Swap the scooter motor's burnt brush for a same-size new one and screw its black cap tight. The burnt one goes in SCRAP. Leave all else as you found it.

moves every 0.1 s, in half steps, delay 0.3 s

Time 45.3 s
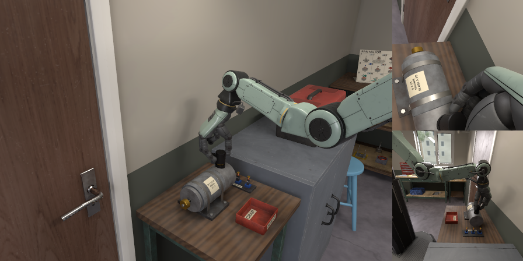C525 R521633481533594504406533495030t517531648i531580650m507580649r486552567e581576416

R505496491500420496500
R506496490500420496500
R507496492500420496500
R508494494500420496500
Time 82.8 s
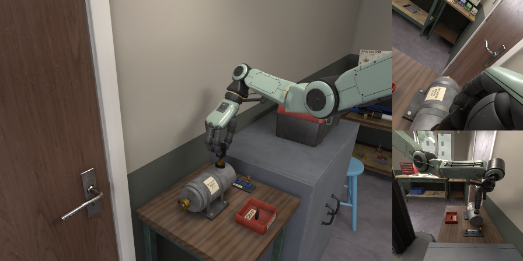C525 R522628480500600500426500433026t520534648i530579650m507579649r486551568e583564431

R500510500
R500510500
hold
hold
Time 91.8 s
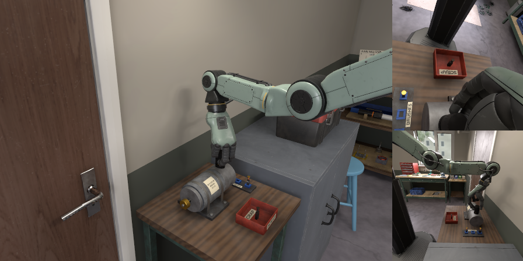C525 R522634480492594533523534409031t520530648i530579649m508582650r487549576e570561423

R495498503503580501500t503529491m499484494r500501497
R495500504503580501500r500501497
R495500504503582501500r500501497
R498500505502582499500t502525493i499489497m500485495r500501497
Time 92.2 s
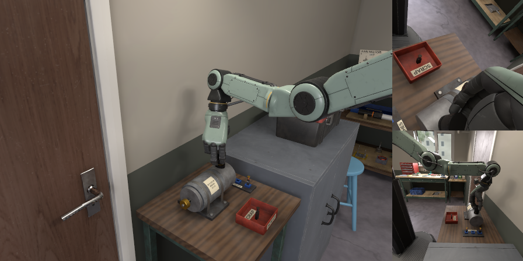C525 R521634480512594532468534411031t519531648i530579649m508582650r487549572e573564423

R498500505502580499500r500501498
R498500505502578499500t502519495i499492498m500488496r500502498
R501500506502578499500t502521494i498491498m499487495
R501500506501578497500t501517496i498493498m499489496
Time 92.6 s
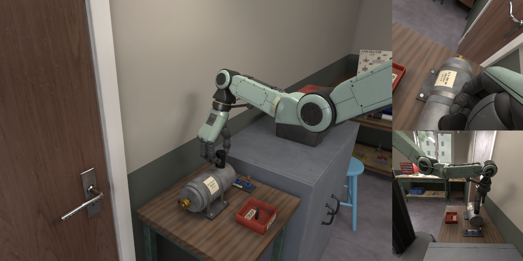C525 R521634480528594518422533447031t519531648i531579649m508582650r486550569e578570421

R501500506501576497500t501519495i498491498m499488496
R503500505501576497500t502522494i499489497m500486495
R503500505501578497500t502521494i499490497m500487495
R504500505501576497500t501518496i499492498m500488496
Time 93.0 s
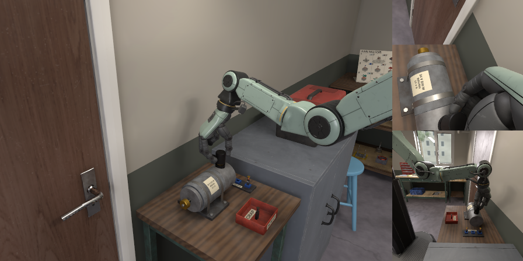C525 R521634480533594499406533501031t519531648i531580650m508582650r486552567e582576417

R504500505499574498500t501516496i499493498m499489496
R506500504499574498500t501518496i499492498m499488496
R506500504499574498500t501516496i499493498m500489496
R505500502499574498500t501518495i498491498m500488496r500499501
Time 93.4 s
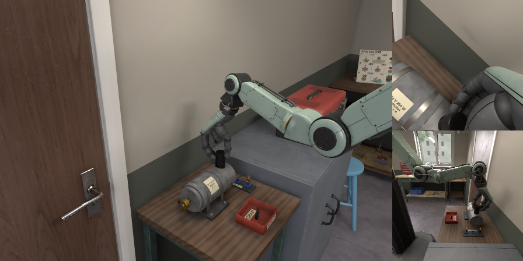C525 R521634480527594481423533554031t520531648i531580649m508582650r486552567e584581411

R507500501497574499500t500516496i499493498m500489496
R507500501497574499500
R506500499496574497500
R506500499497576499500
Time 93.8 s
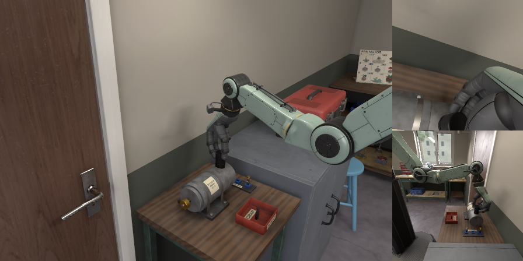C525 R521634481511594469465533588031t520531648i531580649m508582650r486552567e584583408

R505500497497578499500t501517496
R507500497497578499500
R505500497497576499500
R505500496498576501500t500519495i498492498m499488496
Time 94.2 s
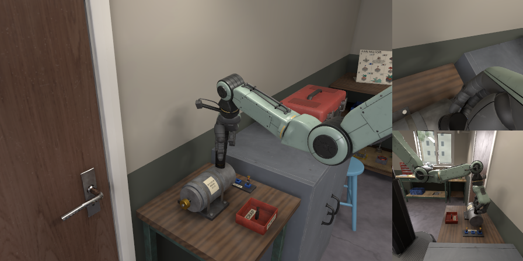C525 R521634481492594467519533592031t519530648i531579649m509582650r486551568e581583407

R505500496498576501500t500518495i498493498m499489496
R505498496496576502500
R504498494496574502500t501520495i499492498
R502498495498574501500m500488496
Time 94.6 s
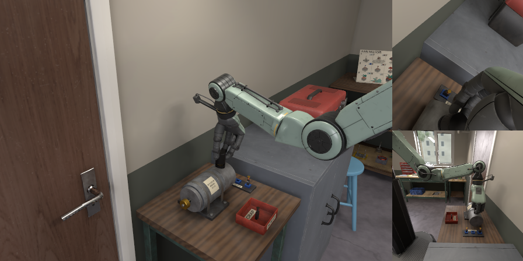C525 R522634481475594478568533566031t520530648i531579649m508582650r486551568e577580408

R502498495498574501500t501519495m500489496
R502498495499574503500i499493498
R500498496499574503500
R500498496499568503500t500511498i499496499m500494498
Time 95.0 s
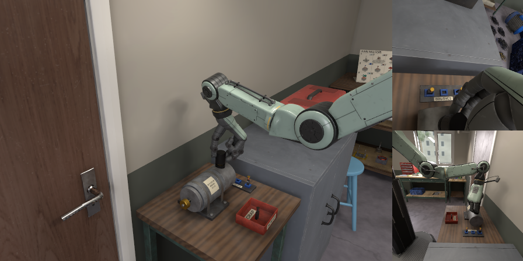C525 R522634480467594495592534517031t519530648i531579649m508582649r486551568e573574412

R498498496499556503500t500501500i500499500m500499500
R499498498499538503500t501500500i500501500m500501500
Rt501500500
Rt501500500i500501500m500501500
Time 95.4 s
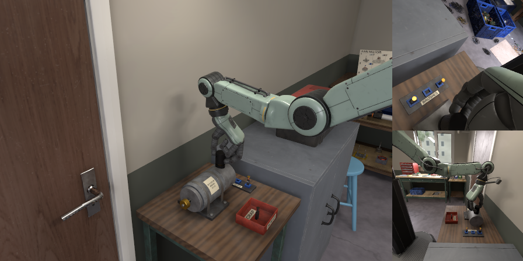C525 R522634480469594513588534466031t519530648i531579649m508582649r486551568e570568416

R502500499500500500500t501499500i500501500m500501500
Rt501497500i500503500m500503500
R500500500
Rt500498499
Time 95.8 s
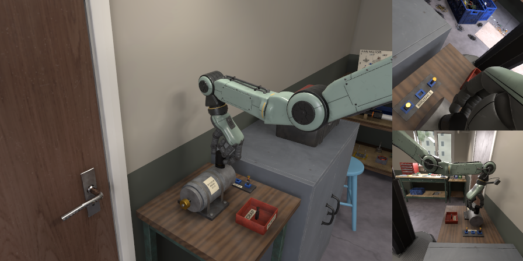C525 R522634480470594518580535451035t519528649i531581649m508583650r486551568e570567418

Ri500502500m500501500r500498504
R500500500500492500500t499500500i500502500r500497507
R500500500500474500500t500500501r500497508
R501500502500456500500i500502500r500499507
R502500504500438500500r500500505
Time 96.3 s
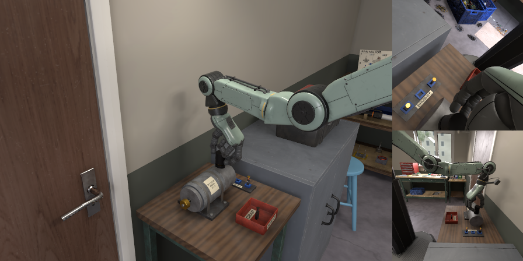C525 R522634480471594518580534451041t520525648i531584649m508586650r487551568e570566418

R500498504500428500500
R500500504502426499500r500500502
R501500506503426501500
R500502504500426500500
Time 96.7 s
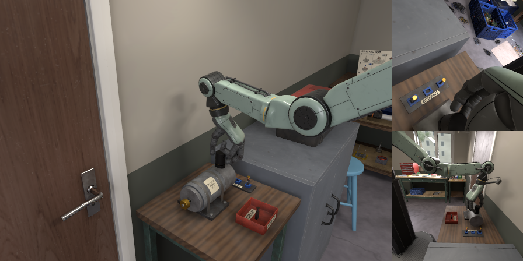C525 R522634480466594507592534479042t519525649i531587649m508586650r487548578e571570415

R498500505500428500500
R497498504500426500500
R497500504502424499500
R495500504503424501500
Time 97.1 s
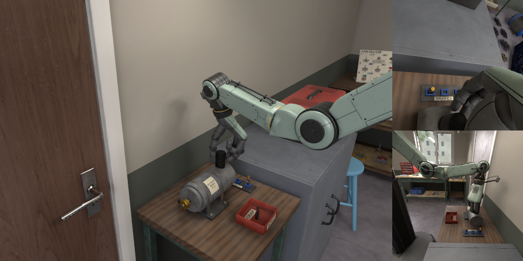C525 R522634480468594488588534533043t519525649i531587649m508586650r487548580e574576411

R496500502501424502500
R496500502500422500500
R496502500500422500500
R496500500500424500500
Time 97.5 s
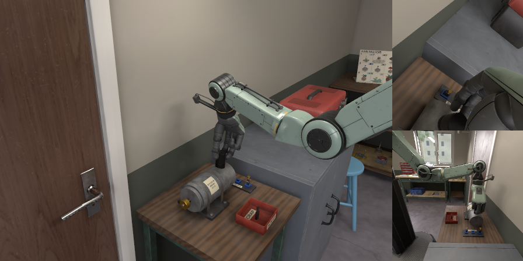C525 R522634481480594473555534576043t519525649i531587649m508586650r487548580e578580408

R496500500500424500500
R495500498501426502500
R496500497501426502500
R497500499500426500500
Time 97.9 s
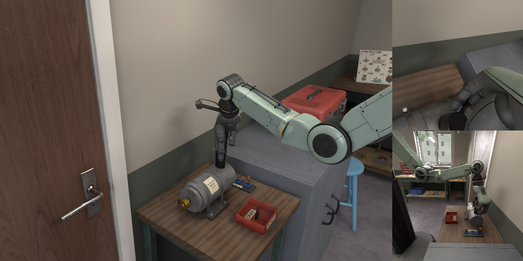C525 R521634481499594466502534594043t519525649i531587649m508586650r487548580e582583408

R496500497500428500500
R496500497500428500500
R496498497500426500500
R498498496500424500500
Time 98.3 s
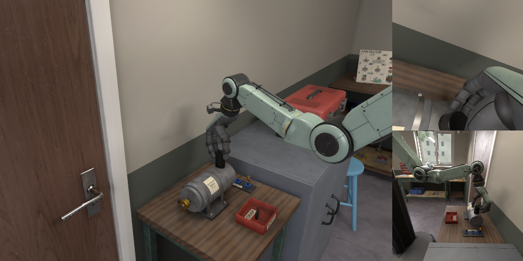C525 R521634481518594471450534580043t519525649i531587649m508586650r487548580e583582409

R499500494500424500500
R499500494500422500500
R500500496498422501500
R500500496498424501500
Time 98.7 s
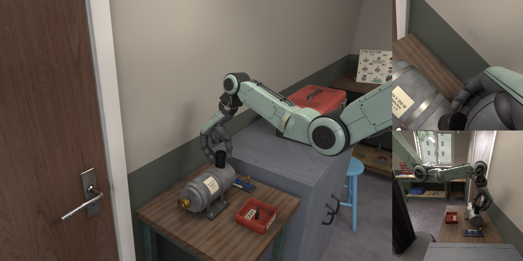C525 R521634480531594486415534540043t519525649i531587649m508586650r487548580e583580413

R501500497500424500500
R503500496500422500500
R504498494500420500500
R504498494500420500500
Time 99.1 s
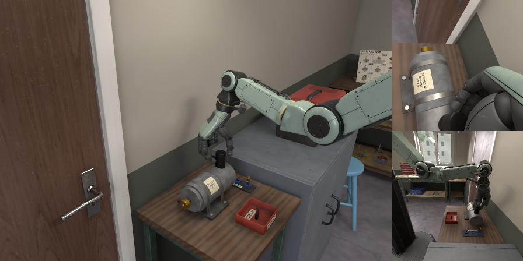C525 R521634480534594506407534485043t519525649i531587649m508586650r487548580e580575418

R503500496500420500500
R504500498500420500500
R504498498500418500500
R505500497500418500500
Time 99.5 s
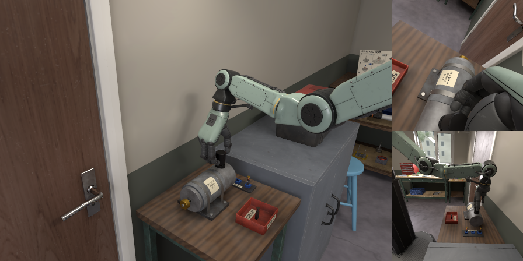C525 R521634480524594525433534434043t519525649i531587649m508586650r487548580e577569421

R506500499502420499500
R506500499501422497500t500503499m500498500
R503498501499436498500t500506499i499496500m500495500
R503500501500454500500t500506500i499493501
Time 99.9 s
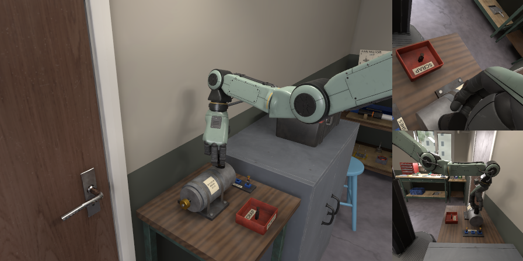C525 R521634480504594534485534407043t519525649i531587649m508586650r487548580e572563423

R503500501502476499500t500499500i500495500m500495500
Ri500496500m499500500
Rt500507499m500498499
R500500500500500500500t501519496i499492498m500492497r500500497
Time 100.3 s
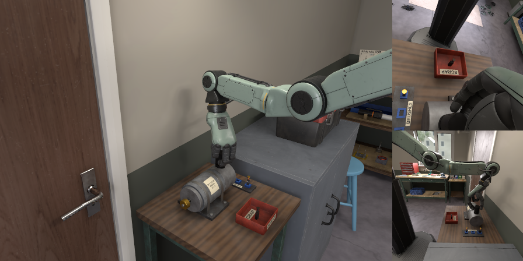C525 R522634480488594532531535411035t520529649i531583650m508583650r487548580e570562422

Rt502525494i499490497m500489496r500500496
R500500500500504500500i499490497
R500500500500518500500i499490497m499488496r500500496
R497500499500538500500t502524493i498490497
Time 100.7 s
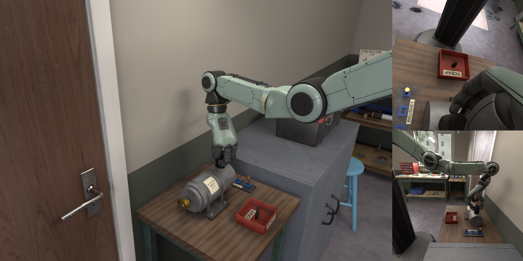C525 R522634480487594532534535413032t520529649i531580650m508581649r487548579e570563422

R496500500500558500500t503527492i498488497m499486495r500500497
R496500500501574502500t503528492m500485495r500501497
R494500501503580501500r500501497
R495500503503582501500t503528491i498487496r500501497
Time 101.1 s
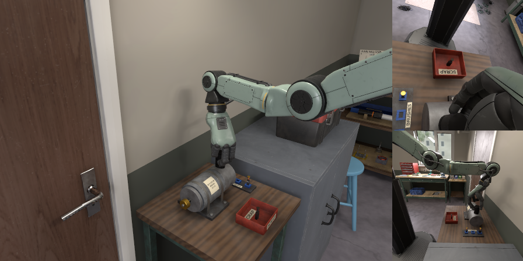C525 R522634480492594533521534408031t520530648i531579649m508581649r487548574e570561423

R495500503503582501500t503527492i498488497r500501497
R497500504503580501500t502525493i498489497m499486495
R497500504502580499500t502524493r500501498
R498500505502582499500t502523493i498489497m500487495r500502499
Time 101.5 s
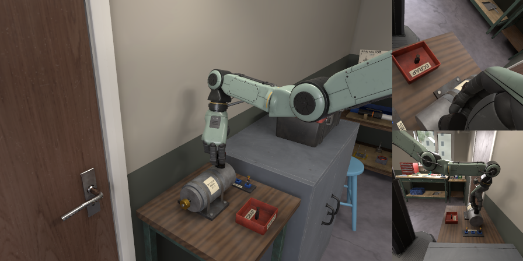C525 R521634480512594531465534412030t520531648i531579650m508581650r487549570e573564424

R498500505502580499500i499490497
R498500505502578499500t502522494
R501500506502578499500
R501500506502578499500
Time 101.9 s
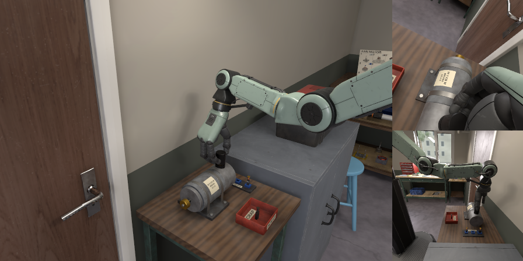C525 R521634480528594517420533450030t519531648i531579650m507581650r486551568e578570421

R503500505501578497500
R503500505501578497500
R503500505501576497500
R504500505501576497500
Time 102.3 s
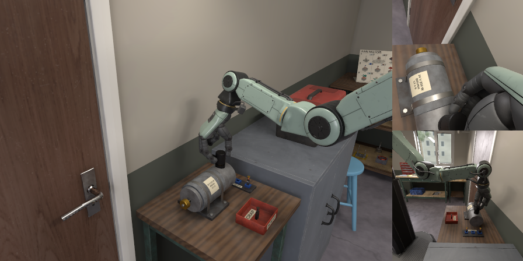C525 R521634480533595498406533504030t519531648i531579650m508582650r486552567e582577416

R504500505499574498500
R506500504499574498500
R505500502499574498500
R505500502497574499500
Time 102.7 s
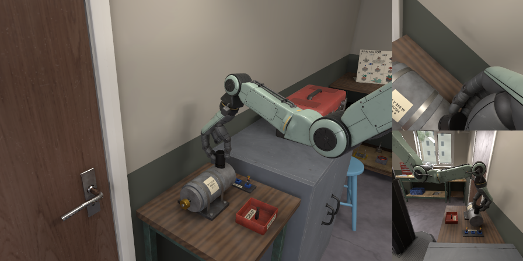C525 R521634481526594480424533557030t520531648i531579650m508582650r486552567e584581411

R507500501497574499500
R507500501499574498500
R506500499497574499500
R506500499497576499500t503523493
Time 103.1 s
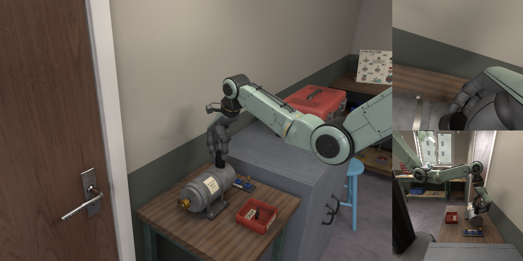C525 R521634481510594469467533589030t520531648i531579650m508582650r486552567e584583408

R506500499497578499500
R505500497497578499500
R505500497496578500500
R505500496496576502500
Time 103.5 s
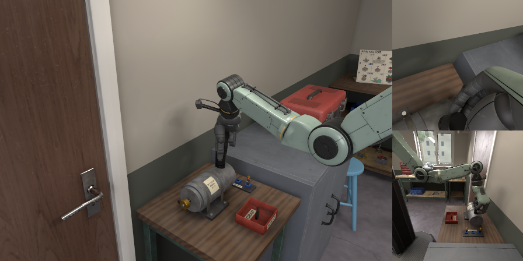C525 R521634481491594468521533592030t520531648i531579650m508581650r486552567e581583407

R505500496498576501500
R505500496498576501500t501525493i498489497m499487495
R502500495496574502500
R502500495496574502500
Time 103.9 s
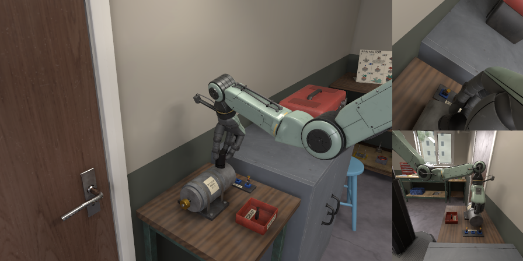C525 R522634481474594478570534563030t521531648i531579649m508581649r486552567e577580408

R502500495498574501500
R502500495499574503500
R500500496499574503500t501524493i498490497
R500500496499564503500t500512497i499495499m500494498
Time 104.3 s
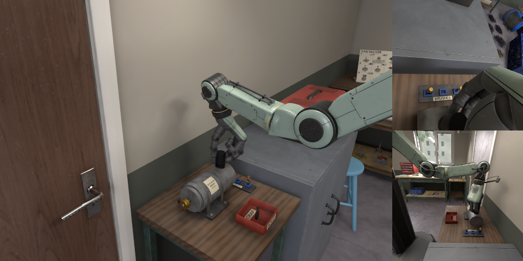C525 R522634480466594496593534514030t521531648i531579649m508581649r486552567e573574412

R500500496499552503500t501500500i501500500m500500501
R499498498499534503500t501500500i500501500m500501500
Rt501500500i500501500
R500500500i499501500m500502500
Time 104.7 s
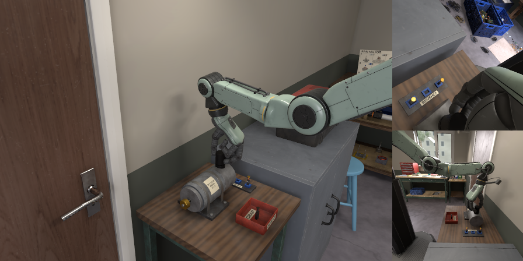C525 R522634480469594514587534464031t520530648i531579649m508581649r486552567e570568416

Rt500499500i500502500m500502500
Rt501497500i500504500m500504500
R500500500500488500500t501497500i500504500m500503500
R501500502500472500500
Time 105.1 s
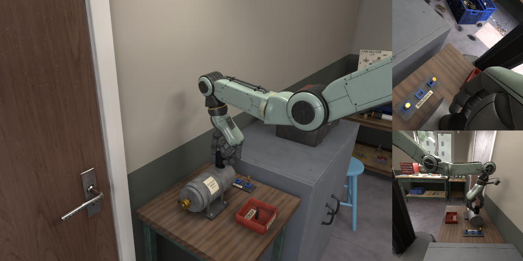C525 R522634480471594518580534451034t520528649i531581650m508582649r486552567e570566418

R502500504500452500500t499500500i500502500m500501500r500498505
R502498504500436500500r500499506
R500498504502428499500r500499506
R500500504502426499500i499501500r500499506
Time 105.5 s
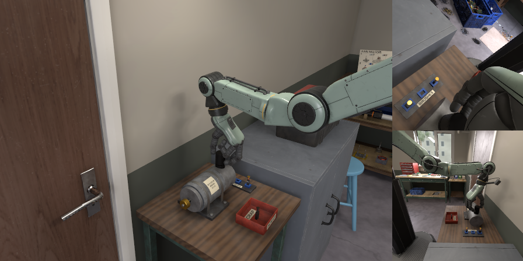C525 R522634480469594515585534460041t521525649i531585650m508586650r486552567e570568417

R500500504500426500500r500498505
R498500505500426500500r500498505
R498502505503426501500
R497500504501426502500
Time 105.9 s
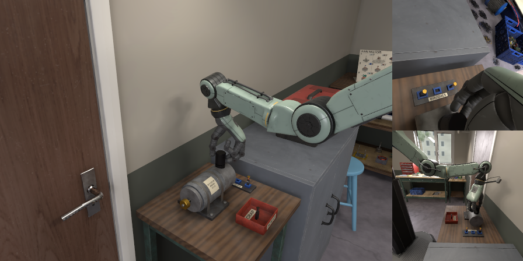C525 R522634480466594497594534509042t520526649i531586650m508586650r487550575e572573413

R497500504500424500500
R497500504502424499500
R496502502502424499500
R495500503501422502500
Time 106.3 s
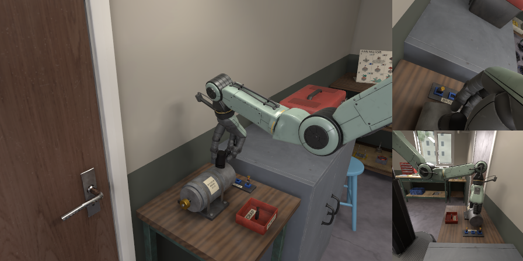C525 R522634480473594478573535559042t520526649i530587650m508586650r487548580e576579409

R496500500501422502500
R496498500500424500500
R496500500500426500500
R496500500500426500500
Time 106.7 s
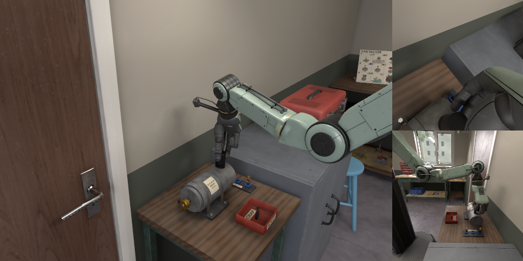C525 R521634481490594467527534590042t520526649i530587650m508586650r487548580e580582407

R496500497500426500500
R496500497501426502500
R496500497501426502500
R496500497500426500500
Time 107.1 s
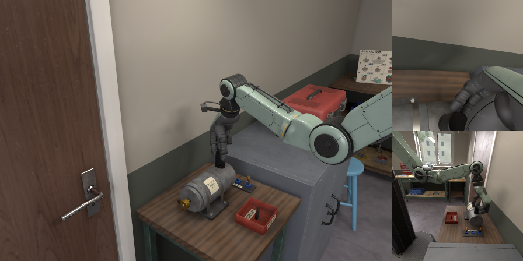C525 R521634481510594467473534590042t520526649i530587650m508586650r487548580e583583408

R498500496500426500500
R498500496500426500500
R497500495500424500500
R499498494500422500500
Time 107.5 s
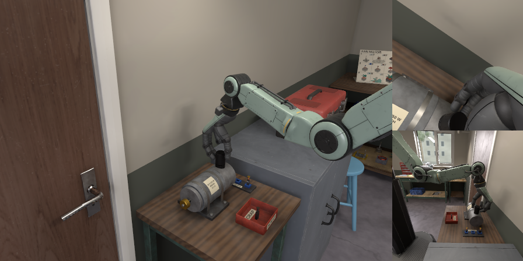C525 R521634480526594479428534561042t520526649i530587650m508586650r487548580e583581411

R500498496500422500500
R501500497500424500500
R503500496500424500500
R502500495499422498500
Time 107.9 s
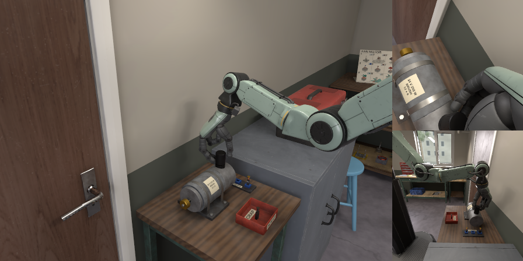C525 R521634480534594497406534510042t520526649i530587650m508586650r487548580e582578415

R502500495499420498500
R503498496500420500500
R505500496500420500500
R505500497500418500500
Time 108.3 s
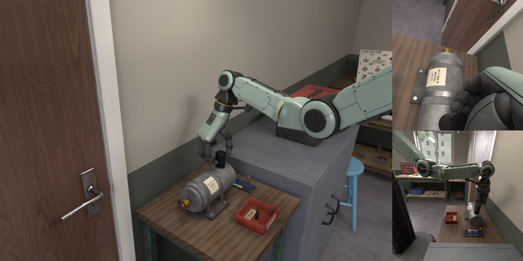C525 R521634480530594517417534455042t520526649i530587650m508586650r487548580e578571420

R505498497500418500500
R505498497499420498500
R504500500499420498500
R504500500500424500500t500503500i500499500m500498500
